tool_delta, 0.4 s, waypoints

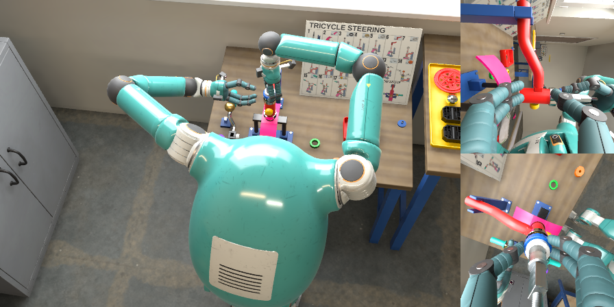R 41 1413 1102, 0 100 0, 29 0 -96, 34, tips 0 -27 145, 12 23 145, -12 25 146. L -23 1485 1156, 99 2 -16, 1 -100 -1, 42, tips 0 30 146, 12 -29 147, -12 -29 147. Base. Camera 1704, -6 85 52, 100 7 0

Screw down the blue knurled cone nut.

R500501499500500611485t500520493i500487496m500484495 L499500500498501499501t500500500i500501500m500499500 B499500500
